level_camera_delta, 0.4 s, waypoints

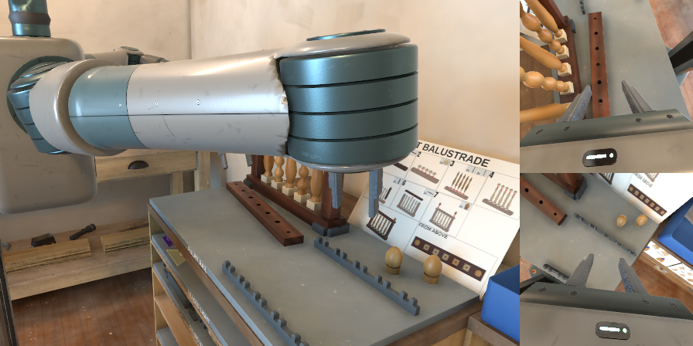R 187 279 703, 15 97 21, 82 0 -57, 60. L -61 354 1217, 23 86 -46, -90 1 -44, 74. Base. Camera 497, 1 30 95, 100 -3 0

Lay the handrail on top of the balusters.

R501500499500500500500 L567552418522506510500 B500500500
